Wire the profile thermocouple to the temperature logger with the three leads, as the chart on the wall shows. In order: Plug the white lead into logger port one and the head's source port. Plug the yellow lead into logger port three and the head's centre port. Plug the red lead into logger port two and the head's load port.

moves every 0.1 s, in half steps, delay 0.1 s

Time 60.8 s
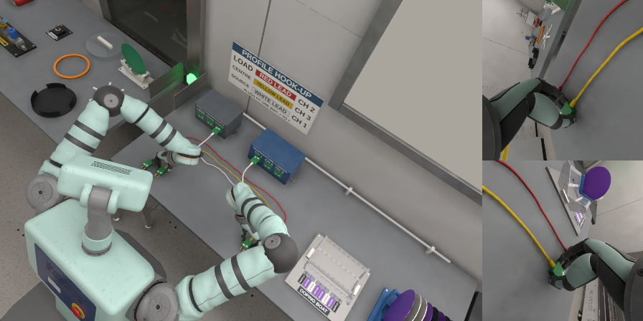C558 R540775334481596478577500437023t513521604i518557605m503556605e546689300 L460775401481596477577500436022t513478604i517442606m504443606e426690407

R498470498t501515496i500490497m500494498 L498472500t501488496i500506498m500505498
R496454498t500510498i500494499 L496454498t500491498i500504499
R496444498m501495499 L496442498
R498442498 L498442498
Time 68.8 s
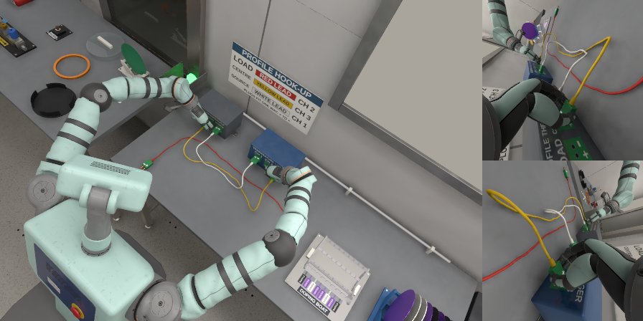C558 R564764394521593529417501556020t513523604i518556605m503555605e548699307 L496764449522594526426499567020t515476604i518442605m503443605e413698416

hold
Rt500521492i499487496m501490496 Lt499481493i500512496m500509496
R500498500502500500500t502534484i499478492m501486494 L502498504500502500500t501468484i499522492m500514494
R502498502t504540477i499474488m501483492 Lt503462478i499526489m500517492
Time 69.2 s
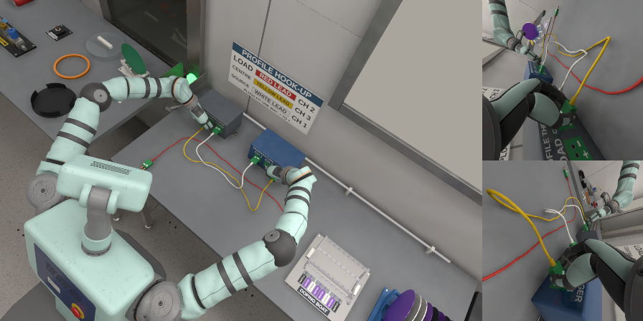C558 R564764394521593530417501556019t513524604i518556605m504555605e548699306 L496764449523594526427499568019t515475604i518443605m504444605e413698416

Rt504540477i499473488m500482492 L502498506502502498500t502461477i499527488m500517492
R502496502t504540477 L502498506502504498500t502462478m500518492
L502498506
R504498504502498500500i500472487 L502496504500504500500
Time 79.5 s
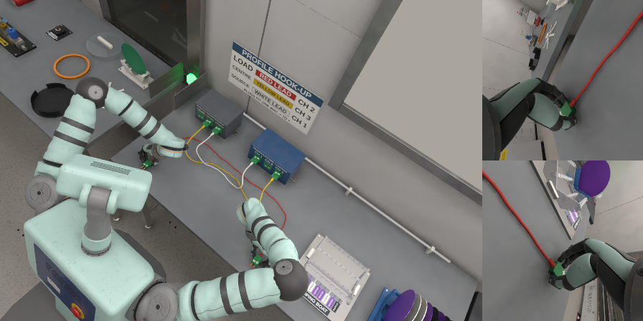C558 R549775321482596477577499436027t513521604i517563606m503558605e551691286 L446775408482596478577500436025t513481605i517443605m503442605e415686410

Ri500493499 Lt500498500i501500500m501500500
Rt500499500m500499500 Lt500495499i500504499m500501499
Rt500505499m500497499 Lt501489497i500508498m500503498
Rt501512497i500494499m500495498 Lt501485496i500510497m500505498
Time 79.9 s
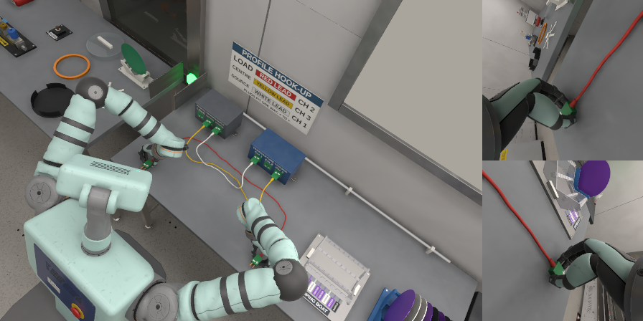C558 R549775321481596477577500436023t513521605i517558605m503557606e551691286 L446775408482596478577500436022t513479604i517444605m504444605e415686410

R498498498t501517495i500492498m500493497 L498496498i500510497
R498488498t501515495i500492498 L498486498t501486496i500511497m500506498
R498472500i500491498m501492498 L498472500t501488497i499509498m500505499
R496454498t500509498i500494499m501493498 L498454500t500491498i499507499
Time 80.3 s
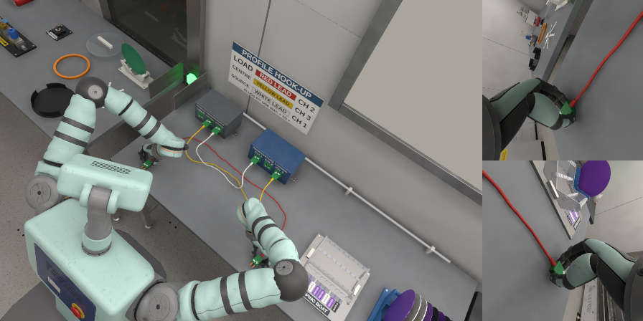C558 R549773321481596477577500436020t514524604i517558605m503556605e550689285 L446773408482596478577500436020t513478604i518445605m503444604e414684410

R496442498 L498442498m500504499
R498440498i500495499e491480485 L498442496i500507498
R498448500t500511497m500494498e497492486 L498450498m500503499
R500470500t500512497 L498470500
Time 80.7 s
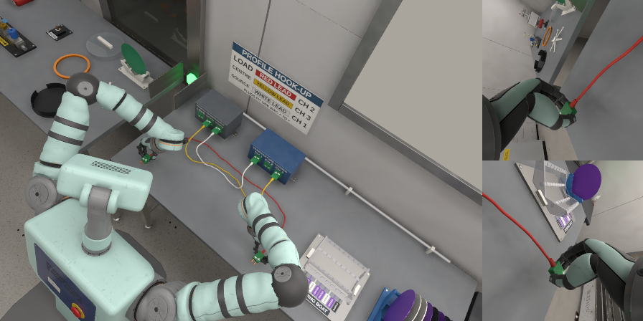C558 R549762321481596478577500436020t513523604i518557605m504556606e549685280 L446762407482596478577500436021t513478604i517445605m503445605e410677406

R500488500t500511497
hold
hold
R490484505498510500500 L506484494500490500500
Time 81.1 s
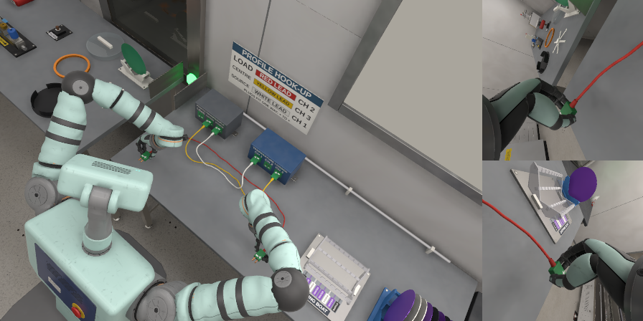C558 R549759321481596478577500436020t513523604i518557605m504556606e548684279 L446760408482596478577500436021t513478604i517445605m503445605e410677406

R483470513498522502500 L515470491498478500500
R483466519498528506500 L517466491494472500500
R483466521496532508500 L517466491492468498500
R485468521497532510500 L514468493490466497500
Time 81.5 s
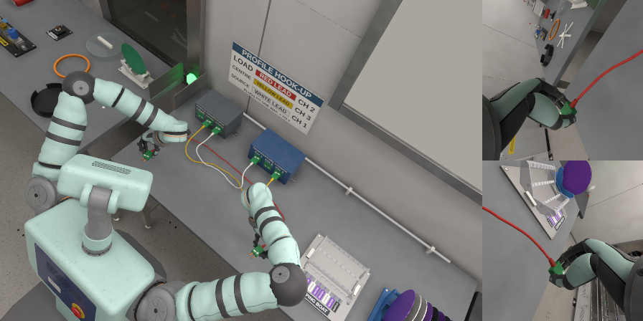C558 R546754324475595480565501424020t513523604i518557605m504556606e547682284 L449754406486595472587498450021t513478604i517445605m503445605e411676405

R485470519499532512500 L512472497488466495500
R489474517499532514500 L512474499486466495500
R491476518501532516500 L510476501486466493500
R491478518503532516500 L510480503484468491500
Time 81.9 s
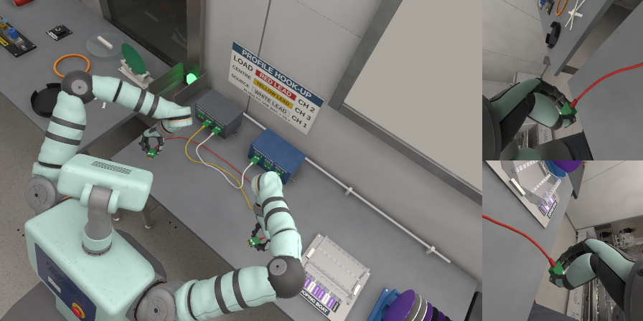C558 R543748329461591487543505410020t513523604i518557605m504556606e546682286 L453748405498592462597492475021t513478604i517445605m503445605e408677406

R491480518505532516500 L508480504484468491500
R493482518505532516500 L508482504484468491500
R493484518507532518500 L508484504485468489500t501490497
R493484520509530519500 L508484506485470489500
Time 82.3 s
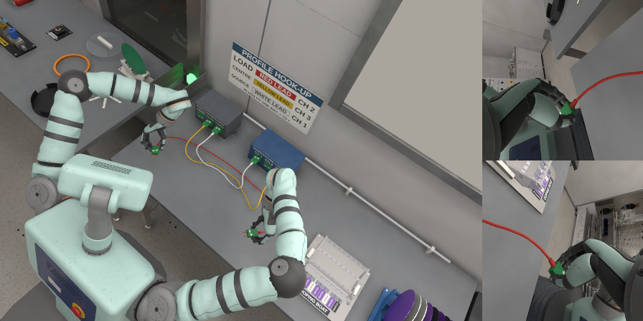C558 R541744334448585501519513403020t513523604i518557605m504556606e548685285 L456744406515587452599483501021t513478604i517445605m503445605e404680410

R493484518511530517500 L508484506485470487500
R495486518511532517500 L506486508487468487500
R495488518511532517500 L506488508487470487500
R495490520513532515500 L506490508487470485500
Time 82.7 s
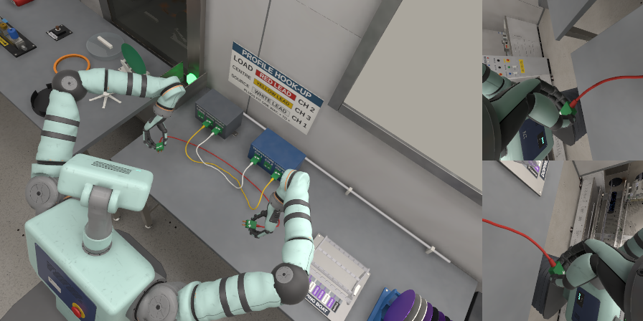C558 R540741339440577521493521403020t513523604i518557605m504556606e551690282 L459741408535579449593476527021t513478604i517445605m503445605e397684413

R495490520513532515500 L507490510487468485500e473514509
R495490520513530515500t499512496 L505490510489468485500
R495490522513532513500t499511497i500496499 L505490510489470485500
R495492524513532513500t499512497 L507492512489468485500
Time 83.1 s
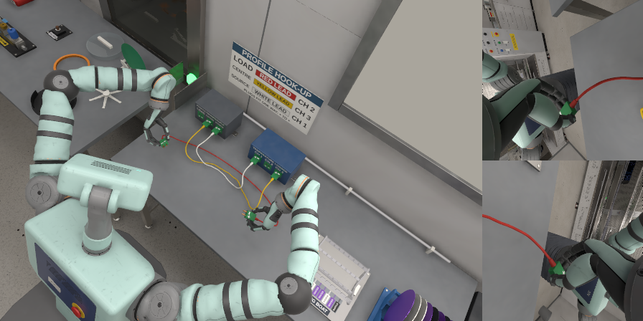C558 R539739345440567543467529410020t513523604i518557605m504556606e553694277 L461739411555569453581470550021t513478604i517445605m503445605e390687415

R497492524513532513500t500513496i500494499m500493497 L507494514491468485500
R497494524513534511500t500515496m500492497 L507494514491468487500
R497494526512534509500t501516495i500493498 L507494516493466488500
R496496528510534509500 L509496517493466490500
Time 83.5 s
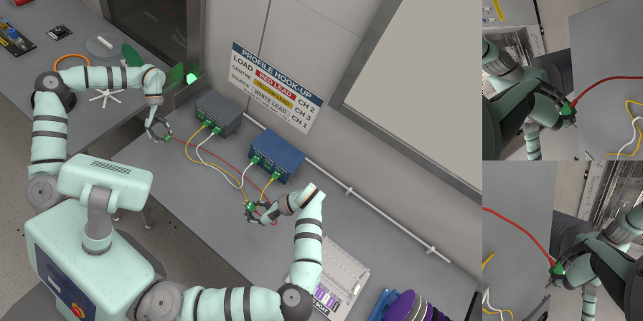C558 R539738352448557564443533425020t513524604i518557605m503556605e554697272 L464738414572560464562467571021t513478604i517445605m503445605e382690415

R496498530510534509500 L509496519492466492500
R498498530508534508500e500502494 L509498521492464492500
R500498530504536508500 L509500521492464494500
R498500532502536508500 L509500523492464496500e486502497
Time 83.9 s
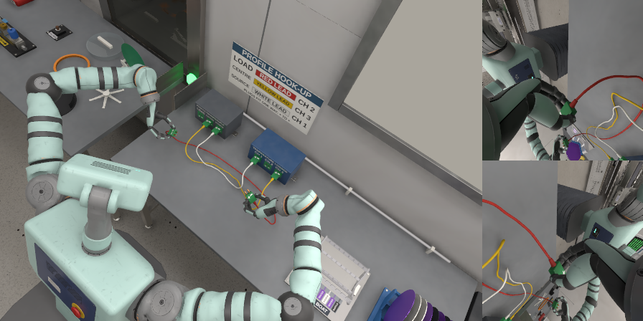C558 R539738359464550578423532444020t513524604i518557605m503556605e554698268 L467738420583553482539468587021t513478604i517445605m503445605e376693415

R498502534500534508500 L511502523494464498500
R500504534498534508500 L513504523494464502500
R502506534496534508500 L511506525492464504500
R502508534494532508500 L511506525490466503500
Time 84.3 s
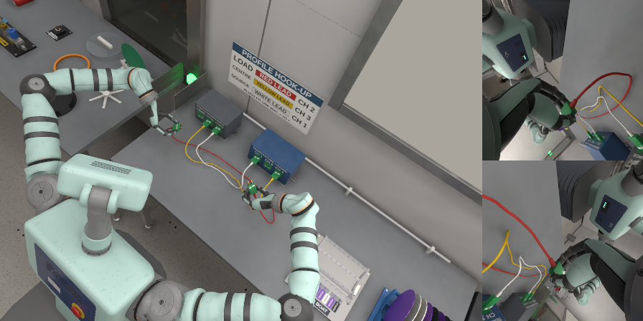C558 R540739368483550585409526466020t513524604i518557605m503556605e554698269 L470739426585553503513474596021t513478604i517445605m503445605e373693415

R502508534491532510500 L511506525490466505500
R502508532489532509500 L513508523490466507500
R502508530489532511500 L513510523487468509500
R504510530487532511500 L511510523485468511500
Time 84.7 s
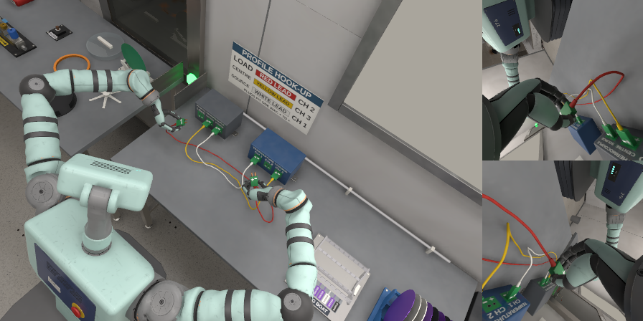C558 R542742376500556583402517488020t513524604i518557605m503556605e555698273 L473742432579558520489482598021t513478604i517445605m503445605e374693415

R506512530485530511500 L511510523485468511500
R504512528485530511500t500514496i500494499 L513512523487468511500
R505512526485530511500t500515495i500493498m500492496 L513514521485468513500
R505512524483530511500e492484538 L511512519485470513500e534488502
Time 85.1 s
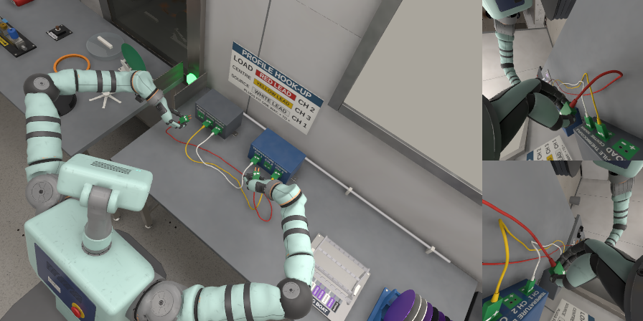C558 R544745382513565575401508510020t513524604i518557605m503556605e554696279 L476745439567568531466491594021t513478604i517445605m503445605e378692415

R505512524483528511500t500511497i499496499m501493497e490484541 L511512521485470513500
R507512524483528511500e490488543 L511514519483470515500t502490498
R507514522481528511500e487486545 L511514519483472517500
R507514520479526513500 L511512517483474517500e540502506
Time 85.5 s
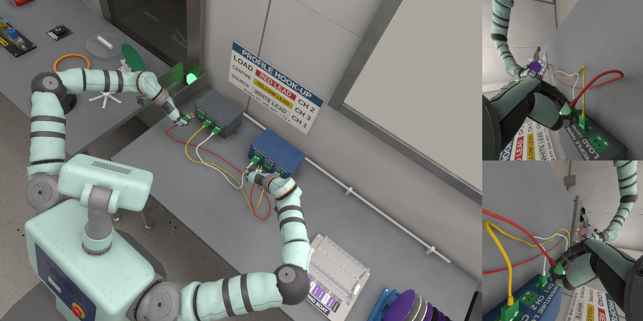C558 R546750388521576561405501531020t513523604i517557605m504556605e551692287 L478750443551579535446498584021t513478604i517445605m503445605e385689415

R505514518479524513500 L509514515483474517500
R505516520477524513500 L509518517481474517500e546512509
R507516520477522513500 L511516517479478519500e550514507
R509518519477520515500 L511518515479480519500e552518507
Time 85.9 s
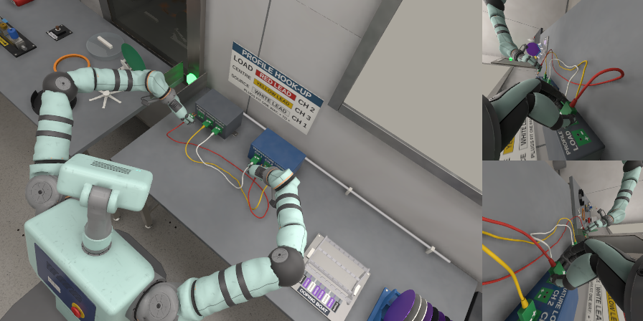C558 R548754392523587543412499548020t513523604i517557605m504556605e548690297 L480754447533590530431501573021t514478604i517445605m503445605e394691416

R509518517479518515500 L511518515481482517500e552522507
R509522515485512509500 L511522515487488513500e545532511
R509524515490508505500 L511524515492492508500
R507524512 L509524513t501488497i500508498
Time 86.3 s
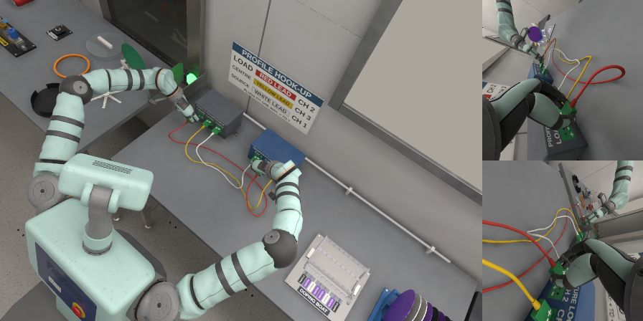C558 R550760396518594528419498558020t513523604i517557605m504556605e546693306 L482760451519596521423501564021t514478604i517445605m503445605e402696418

R507522510498502500500 L507520510500498500500t500490497i500507498
R504510504 L504510504t500490498
hold
R498496498502500500500
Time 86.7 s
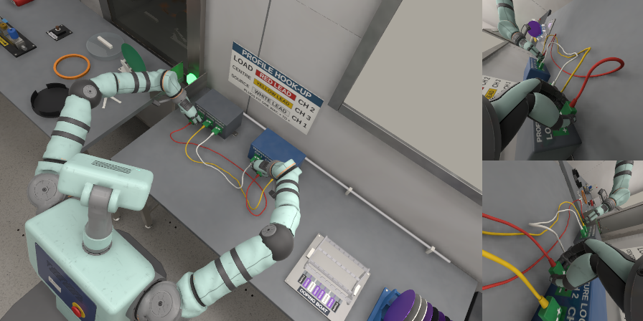C558 R552764398518595526420499559020t513523604i517557605m504556605e545696309 L484764453518596520422501563021t513478604i518445605m503445605e404698418

R498496498
hold
hold
R502496504498500498500 L502498502504502498500
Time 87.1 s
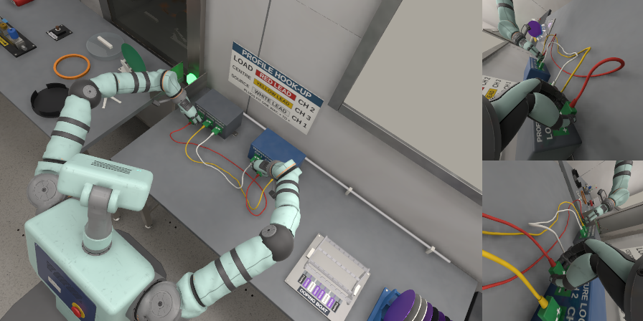C558 R552764398518595526420499559020t513523604i517557605m504556605e546696309 L484764453518596520422501563021t513478604i518445605m503445605e404698418

R508496508496500498500 L508498506508504494500
R508498508498500498500 L508498508506506494500
R508498508500498496500 L506498508504504498500
R508498506 L506498508504502498500
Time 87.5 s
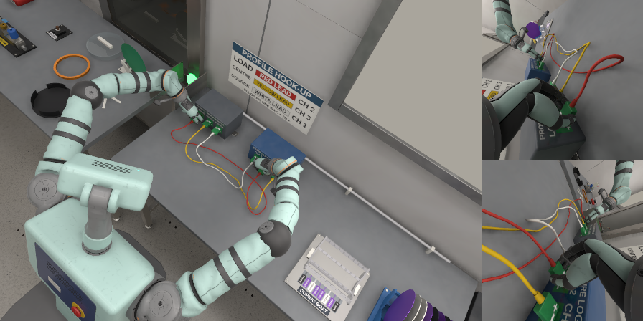C558 R553764401519595525419501559020t513523604i517557605m504556605e544697312 L486764456521595523424501565021t513478604i518445605m503445605e406700419

R506498504502498498500 L506496506502502498500
Rt499513496 Lt500489497
R504498502t499515496i500494499 Lt500487496i499508497m500504499
Rt499516495i500493499m499492497 Lt500486496i499510497
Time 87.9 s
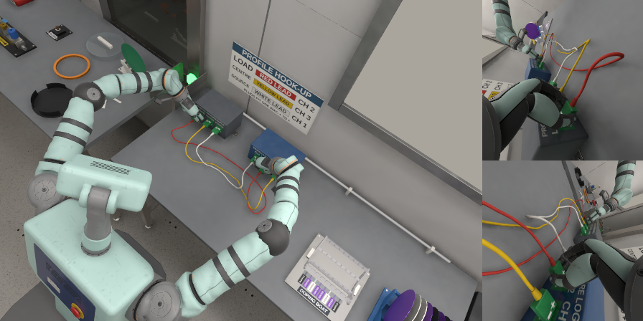C558 R554764401519595526419501558020t514524604i517557605m504556605e544698313 L486764456522595524425501566020t514478604i518445605m503445605e407701419

Lt499486496
Ri500492498m500491497 Lm500505498
Rt499521492i500487496m500489496 Lt500479493i499515495m500507498
R504498502502498498500t502534483i499478492m501484493 L502498502502502498500t502466484i499524489m501512495
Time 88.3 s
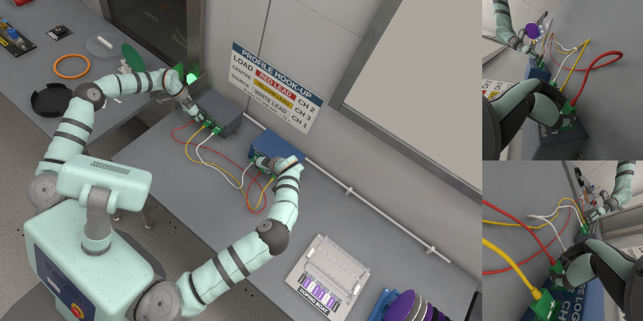C558 R554764401519595526418501558019t514525604i518557605m503556605e544699313 L486764457522594524425501566019t515477604i517445605m503445605e407701419

Rt503540477i499474489m501482492 L502498504t503460478i499528486m501514494
R504498502502498500500t503540476i499474488m501481491 L502498504t503460477i499529485m501515493
R504498502502496500500 L502498502500502500500i499529485m500516493
R504498500502496498500 L502498502
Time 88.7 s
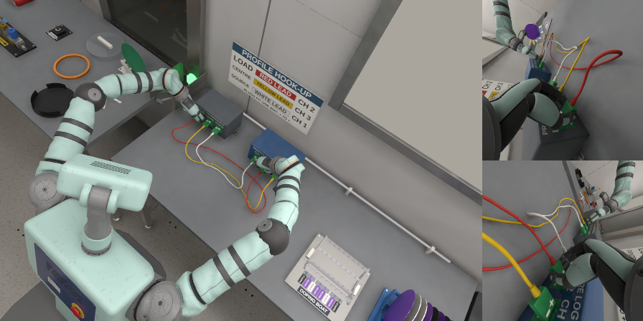C558 R555764402519594527417501556018t515525604i517556605m507556605e544700313 L487764457523594524426501567018t515476604i518445605m504445605e407702419

R504498502502496498500 L504498502502502498500
R506498504504494498500 L504498506504504498500
R508500506504492498500 L505500512504508498500
R513502511504490496500 L507500516504512496500
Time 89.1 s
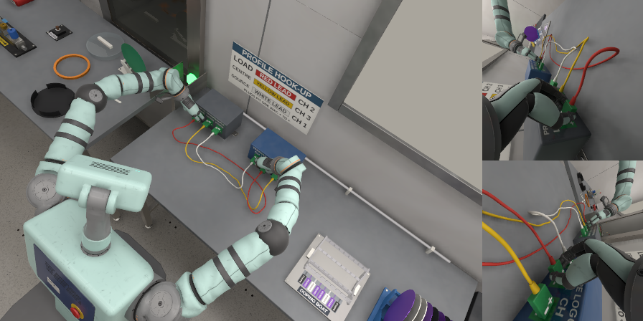C558 R555764402519594530415500552018t516525604i518556605m507556605e544701314 L487764458525594525429501570018t516476604i517445605m503446605e409704419

R517502513504488496500 L507502518504512496500
R517502513504488496500 L509504521504512496500t502461477i499529486
R517504513504492496500t502539477i499471487m497483493 L509504519504508496500
R511502511502502498500 L507502514502496498500
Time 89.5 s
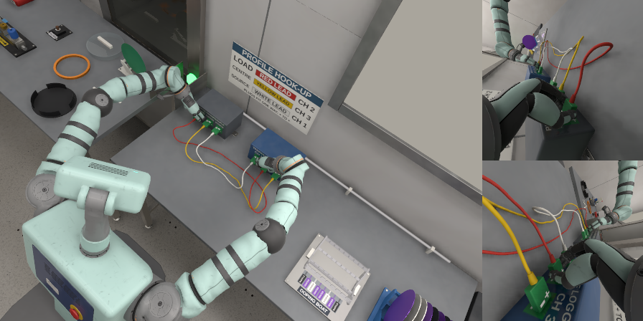C558 R557764404518592534410501545017t519527603i518558605m507556605e544705317 L488764459529592524436501576017t520474603i518443605m503445605e413707419

R508502508498512502500 L507502510498488502500
R502500502494516506500 L504500502496484506500
R496500500492514506500 L500498496494484506500
hold
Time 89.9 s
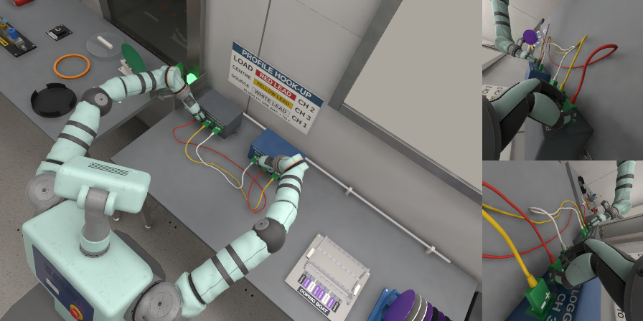C558 R556764403518594528415500552017t518526604i517557605m506556605e543703317 L488764459524594523429501570018t518475603i518444605m503445605e411705419

R498498500
R500498500 L502498500500498500500
hold
Rt501528487i500481493m499489496 Lt501472488i499520493m500511496
Rt500507498i500495499m500497499 Lt500493498i500505499m500503499
Rt500499500i500501500m500501500 Lt500501500i500499500m500499500
